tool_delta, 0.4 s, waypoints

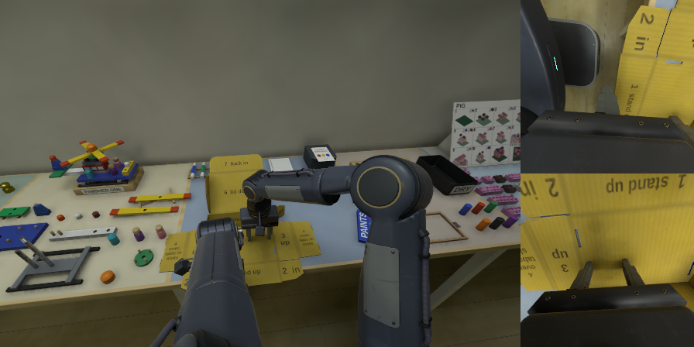R -4 599 433, 0 100 1, -99 0 -12, 54. L -82 581 256, 1 100 -1, -13 1 99, 0. Base. Camera 614, 0 61 79, 100 0 0

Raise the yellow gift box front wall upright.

R504500514500502500499 L500498508501500501500 B500500500
